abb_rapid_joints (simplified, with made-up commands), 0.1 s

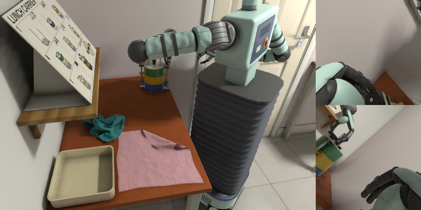R joints -30 32 -14 129 98 -17 -70, 302 -173 120, 59 41 -70, 58 39 72, 22, tips 13 22 105, 18 56 106, 4 56 105. L joints 62 60 -71 134 63 -73 76, 370 90 187, 0 0 -100, -77 64 0, 23, tips 13 -20 105, 18 -56 106, 3 -56 106. Torso joints 322. Base. Camera -336 1055 753, 51 -63 -59, -77 -63 1
T_ROB_R: MoveAbsJ [-30.4,31.7,-13.8,128.7,97.9,-16.7,-70.2], v10, fine, tool0;
T_ROB_R: g_MoveTo 21.6;
T_ROB_R: Set_thumb [12.6,21.9,104.6];
T_ROB_R: Set_index [17.6,56.2,105.5];
T_ROB_R: Set_middle [3.6,56.2,105.3];
T_ROB_L: MoveAbsJ [62.0,60.0,-71.2,133.9,63.1,-72.7,75.6], v10, fine, tool0;
T_ROB_L: g_MoveTo 23.5;
T_ROB_L: Set_thumb [13.0,-20.0,104.7];
T_ROB_L: Set_index [17.9,-56.4,106.1];
T_ROB_L: Set_middle [3.0,-55.8,105.8];
Set_torso [322.2];
Set_base [0.0,0.0,0.0];

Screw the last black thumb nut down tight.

T_ROB_R: MoveAbsJ [-30.4,31.7,-13.8,128.7,97.9,-16.7,-70.1], v10, fine, tool0;
T_ROB_R: g_MoveTo 21.5;
T_ROB_R: Set_thumb [12.5,22.1,104.6];
T_ROB_R: Set_index [16.8,56.2,104.9];
T_ROB_R: Set_middle [3.6,55.9,104.8];
T_ROB_L: MoveAbsJ [63.0,62.3,-71.9,131.4,67.9,-61.9,56.8], v100, fine, tool0;
T_ROB_L: g_MoveTo 8.9;
T_ROB_L: Set_thumb [13.0,-25.0,103.7];
T_ROB_L: Set_index [17.9,-51.4,104.1];
T_ROB_L: Set_middle [4.0,-54.8,104.8];
